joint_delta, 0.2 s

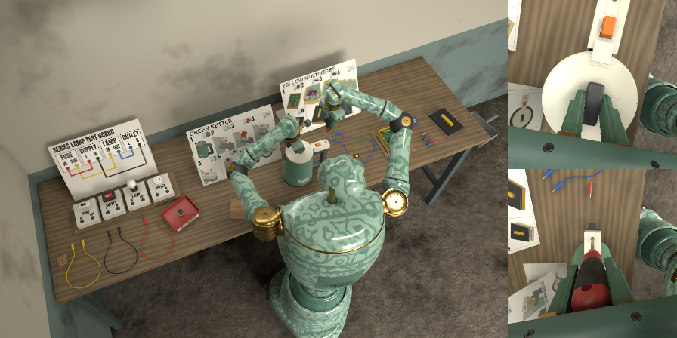R joints 123 25 -88 85 -116 130 82, 493 -111 357, 1 -1 -100, -91 -41 0, 32. L joints 79 18 -56 102 124 -129 -138, 470 17 226, 5 -30 -95, -98 -18 1, 19. Torso joints 308. Base. Camera -588 352 1862, 52 -6 -85, -17 -99 -3

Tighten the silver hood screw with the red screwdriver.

R493501506500497501535468 L500499499497501500500481
